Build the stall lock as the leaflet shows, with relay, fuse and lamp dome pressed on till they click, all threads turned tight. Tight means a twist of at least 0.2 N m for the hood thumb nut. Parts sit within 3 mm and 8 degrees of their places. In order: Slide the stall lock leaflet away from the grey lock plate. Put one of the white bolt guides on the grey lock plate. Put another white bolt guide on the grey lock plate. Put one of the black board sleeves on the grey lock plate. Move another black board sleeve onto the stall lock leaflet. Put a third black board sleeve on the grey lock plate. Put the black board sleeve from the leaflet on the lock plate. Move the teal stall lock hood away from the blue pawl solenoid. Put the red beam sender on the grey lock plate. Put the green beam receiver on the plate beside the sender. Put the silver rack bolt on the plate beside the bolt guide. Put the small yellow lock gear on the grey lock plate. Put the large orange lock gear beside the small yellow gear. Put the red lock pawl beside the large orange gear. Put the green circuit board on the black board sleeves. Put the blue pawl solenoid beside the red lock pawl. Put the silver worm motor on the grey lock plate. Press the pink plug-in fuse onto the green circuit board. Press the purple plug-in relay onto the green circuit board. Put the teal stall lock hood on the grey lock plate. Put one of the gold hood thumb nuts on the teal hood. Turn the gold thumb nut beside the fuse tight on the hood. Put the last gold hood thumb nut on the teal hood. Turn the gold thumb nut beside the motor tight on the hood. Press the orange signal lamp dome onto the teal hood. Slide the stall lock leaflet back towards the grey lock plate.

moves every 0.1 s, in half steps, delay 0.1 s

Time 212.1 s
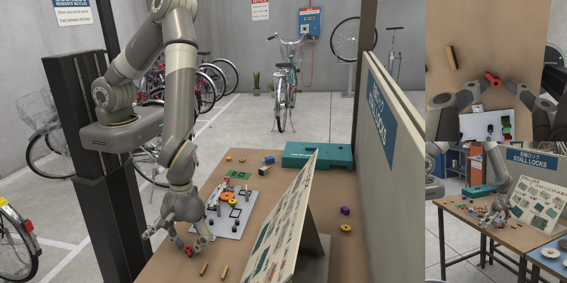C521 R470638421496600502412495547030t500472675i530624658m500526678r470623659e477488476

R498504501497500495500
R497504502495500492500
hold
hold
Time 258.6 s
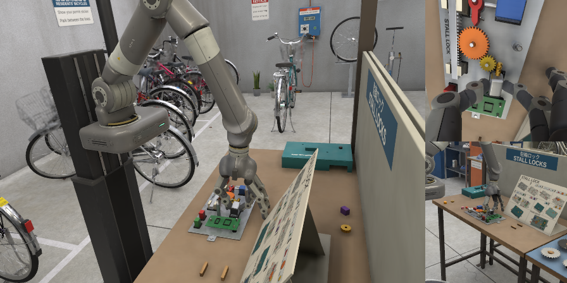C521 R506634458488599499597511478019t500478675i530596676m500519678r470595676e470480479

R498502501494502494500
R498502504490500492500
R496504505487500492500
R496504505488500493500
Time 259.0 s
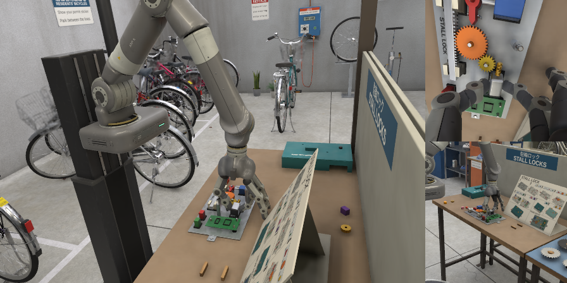C521 R506635458492600496597507476019t500478675i530596676m500519678r470595676e470479481

R498502504491500494500
R498502504495500496500
hold
hold
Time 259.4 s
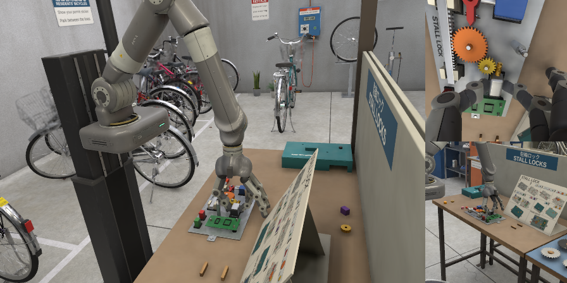C521 R506636458497599489597500476019t500478675i530596676m500519678r470595676e472477487

hold
Rt500506498m500490497
Rt500499500m500499500
Rt500498500m500501500
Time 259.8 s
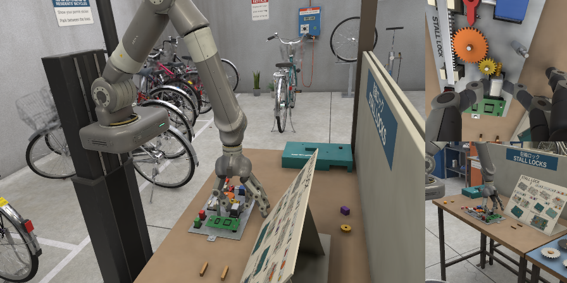C521 R505636459497599489597500476019t500477676i530596676m500520678r470595676e472477487

Rt500497500m500503500
Rt500497500m500504500
Rt500496500i500508496m500505500r500509496
Ri500517490r500519490
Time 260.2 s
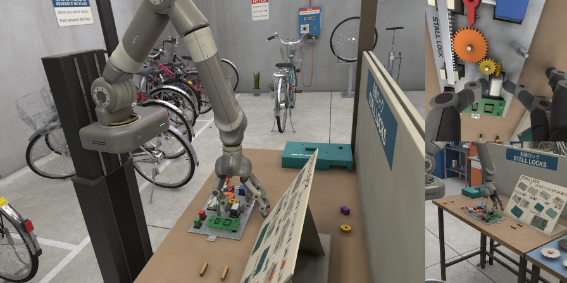C521 R505636459497599489597500476025t500474676i530596676m500522678r470595676e472477487

Ri500521487r500520489
Ri500519487r500516489
Ri500513490r500511491
Ri500508493r500505496
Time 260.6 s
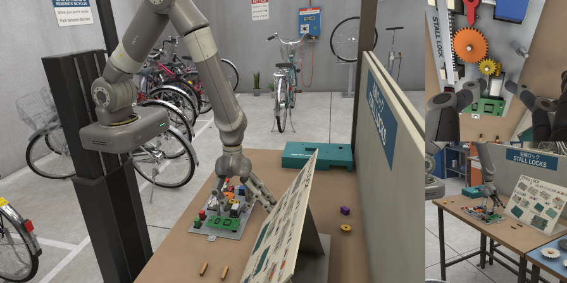C521 R505636459497599489597501476032t500471676i530618663m500526678r470616664e472477487

Rr500505496
R500494500
R500486500i500502499r500505496
R500470500r500505496
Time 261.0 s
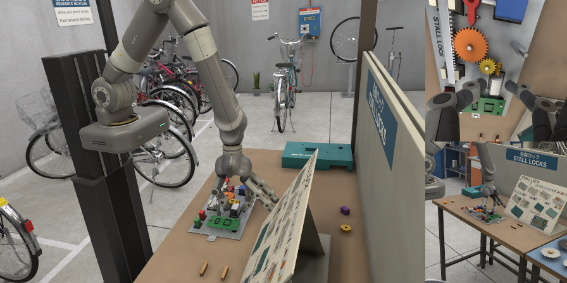C521 R505635459497599489597501476032t500471676i530624658m500526678r470620661e471477487

R500450500
R499442513499502498500
R496446538497504499500
R493464571495508503500
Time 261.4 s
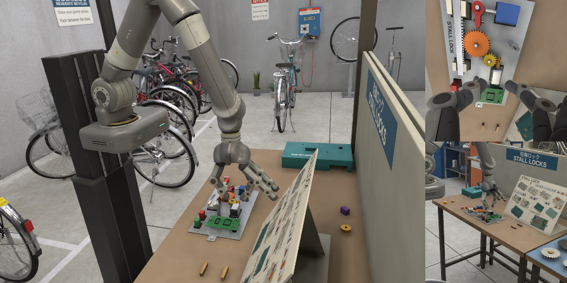C521 R505626460498599489597500476032t500471676i530625657m500526678r470624658e465471490

R495484599493512504500
R494498616492514503500
R492502620492514503500
R492502620493512504500
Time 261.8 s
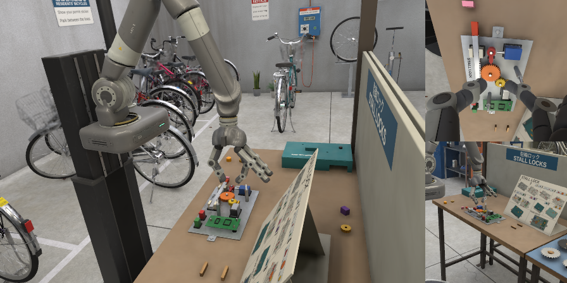C521 R504621483495598484594500466032t500471676i530625657m500526678r470625657e463466506

R493500621493512504500
R491508615493512504500
R492524594495512503500
R495540563497508502500
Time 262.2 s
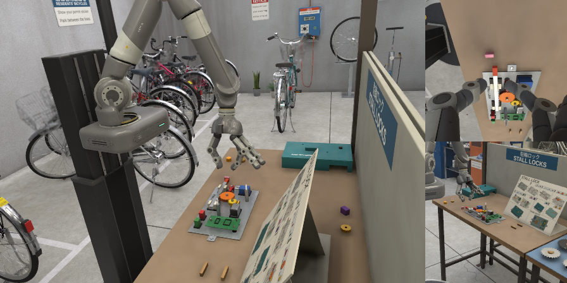C521 R501622508490597478591500458032t500471676i530625657m500526678r470625657e463466524

R500548529
R500544507
R499524498
hold
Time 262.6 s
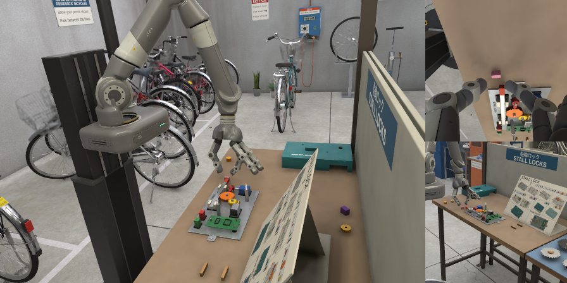C521 R501632514489597477589500455032t500471676i530625657m500526678r470625657e470473532

R500498500502500499500
hold
R500502500
R499510498
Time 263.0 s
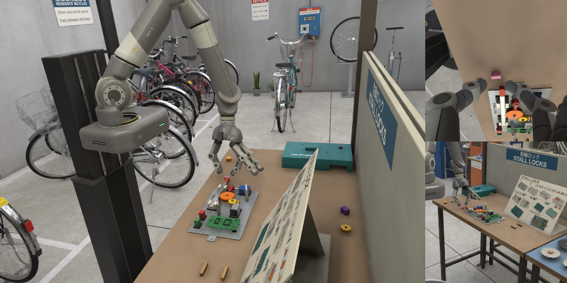C521 R501632514489597478589500455032t500471676i530625657m500526678r470625657e471473532

R499518498500502500500
R500522500
R500520500
R500518500
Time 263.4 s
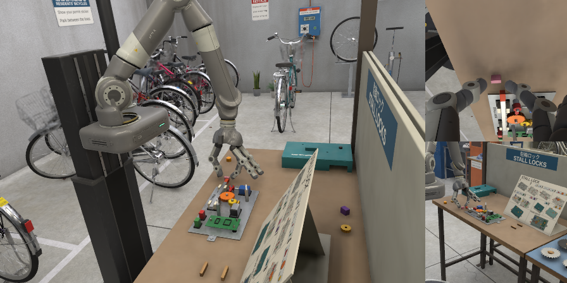C521 R501636514489597478589500455032t500471676i530625657m500526678r470625657e473476533

R500514500
hold
hold
hold
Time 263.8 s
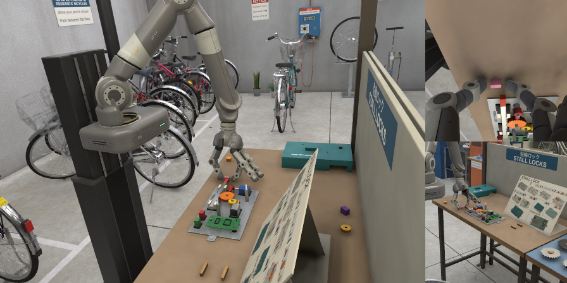C521 R501638514489597478589500454032t500471676i530625657m500526678r470625657e476478533

Rt500505500m500494500
hold
Rt500505500
Rt500505500m500494500
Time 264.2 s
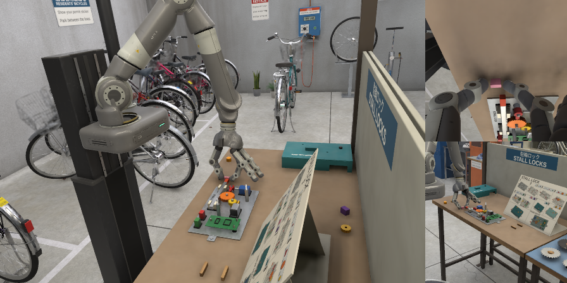C521 R501638514489597478589500455026t500474676i530625657m500523678r470625657e476478533

Rt500505500m500494500
Rt500505500m500494500
Rt500501499m500497498
Rt500503499i500496504m500493497r500496504
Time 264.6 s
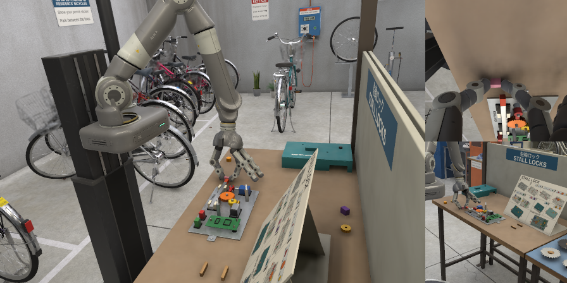C521 R501638514489597478589500455017t500478676i530625657m500518679r470625657e476478533

Rt500503498i500493506r500493506
Rt500505499i500493506m500493498r500493506
R500498500i500493506r500493506
R500496500t500505499i500494505r500494505
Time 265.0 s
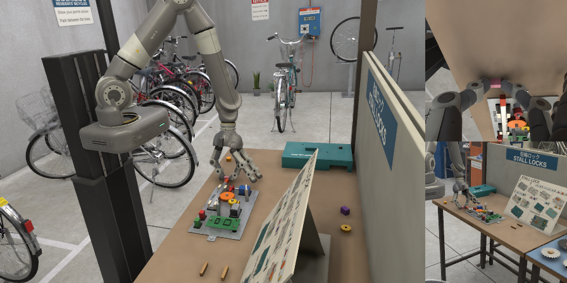C521 R501638514489597478589500455017t500478676i530618662m500518678r470618663e476478533

R500494500
Ri500498501r500498501
hold
hold
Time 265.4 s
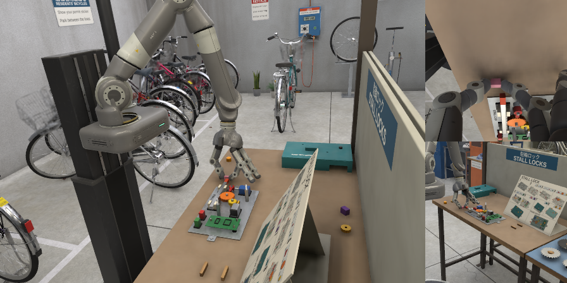C521 R501637514489597478589500455016t500479676i530612667m500518678r470612667e475477533

R502472492
R505442478497502499500
R510428449492510498500
R513430420488524500500
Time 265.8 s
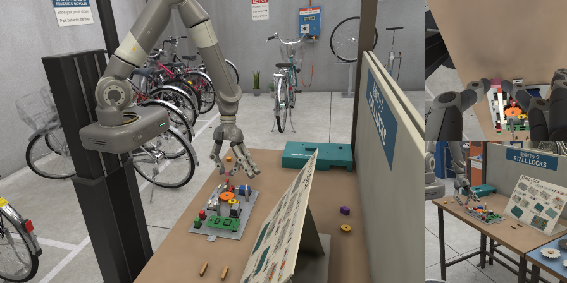C521 R502629510489597477588499453016t500479676i530608670m500518678r470608670e471473531

R511446403488556503500
R505466394489586505500e522510457
R500490393491598508500e547530448
R499510391494600509500
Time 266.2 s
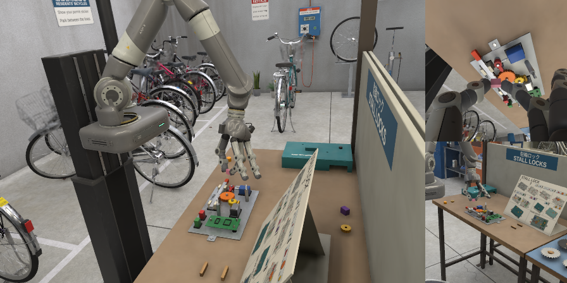C521 R504618489476594478556495417016t500479676i530608670m500518678r470608670e468470524

R504518385494598506500
R507516379494596506500
R493512376493582507500
R475512380494566509500
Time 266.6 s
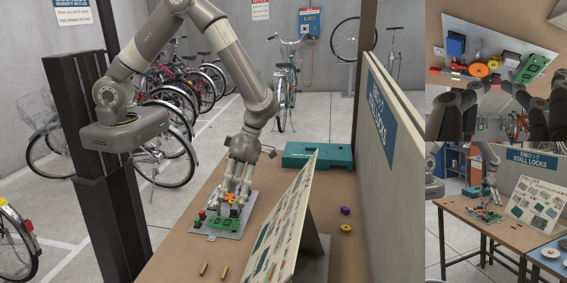C521 R504622464460592498486492401016t500479676i530608670m500518678r470608670e481481509

R455516401495546508500
R444524424499530506500
R455536460499516503500
R475542490498506501500
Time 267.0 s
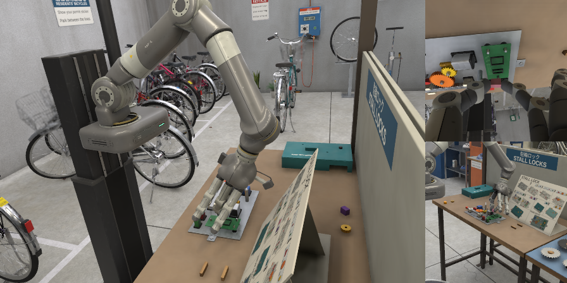C521 R494626444457589511455489411016t500479676i530608670m500518678r470608670e486491493

R491528504
hold
R499500503500500500500
hold
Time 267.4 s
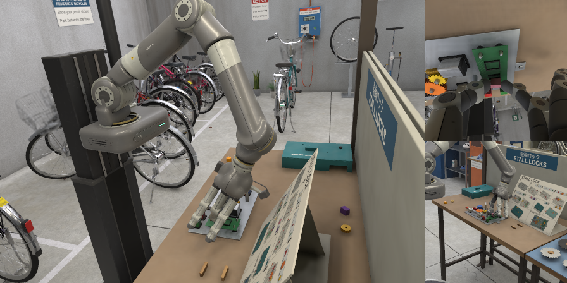C521 R492631444456589511454488412016t500479676i530608670m500518678r470608670e488494491

hold
R502500499502504499500
R502502499505510497500
hold
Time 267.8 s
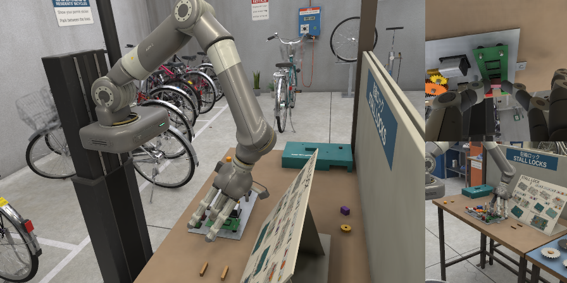C521 R492631444457589513452489413016t500479676i530608670m500518678r470608670e488494490

R499502498
R499504503
hold
R503504501
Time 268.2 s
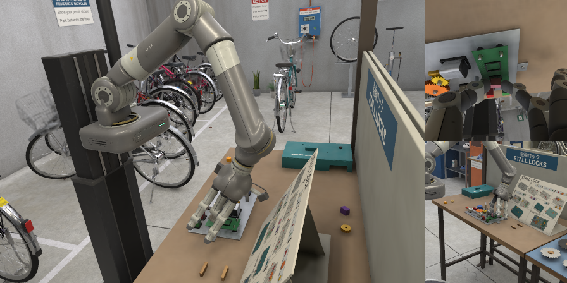C521 R492632445458590515450491414016t500479676i530608670m500518678r470608670e488495489

hold
R504500502501500497500
R501500502500500493500
R496500500500500486500
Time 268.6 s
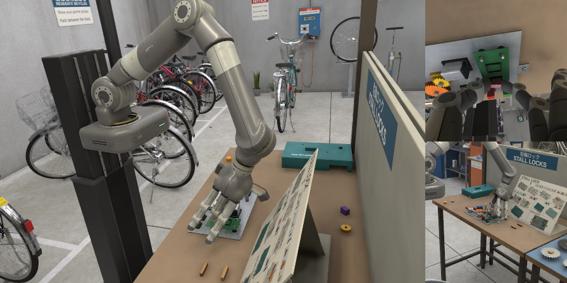C521 R493632445459590515450491414016t500479676i530608670m500518678r470608670e488495489

R493502500500498478500
R493500500502498477500
R493500500500500478500
R494500499501500483500
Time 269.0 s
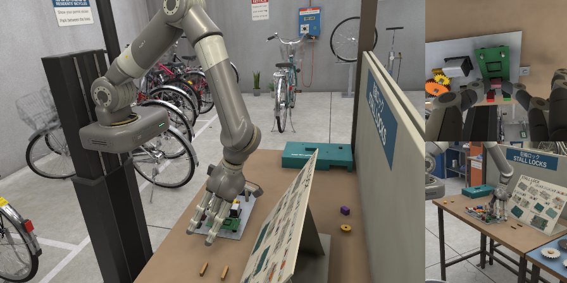C521 R492633445473595515450500413016t500479676i530608670m500518679r470608670e482489486

R494500499500500488500
R497500499
hold
hold
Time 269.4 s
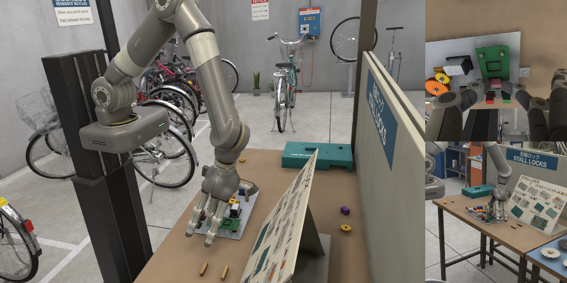C521 R491633445480597515450503413016t500479676i530608670m500518679r470608670e478485483

hold
hold
hold
hold
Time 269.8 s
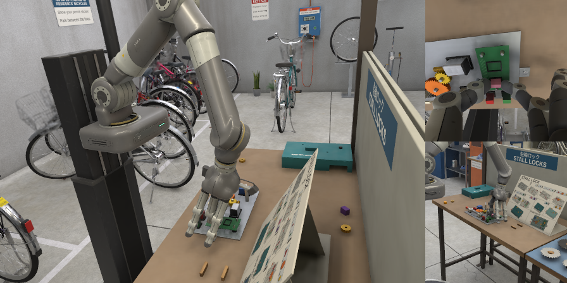C521 R491633445480597515450503413016t500479676i530608670m500518679r470608670e478485484

Rt500505498m500490497
Rt500509497m500484494
Rt500513495i500504497m500478491r500504497
Ri500502499r500502499
Rt500514495i500501499r500501499
Ri500501499r500501499
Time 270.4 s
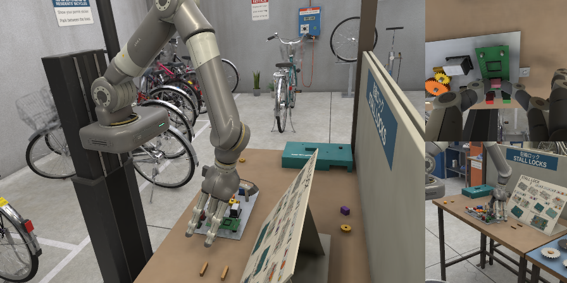C521 R491633445480597515450503413015t500479676i530608670m500517678r470608670e478485483

Rt500517493m500473488r500501499
Rt500528487i500498501m500458476r500498501
Rt500534481i500496502m500450466r500496502
Rt500534481i500495503m500449466r500495503
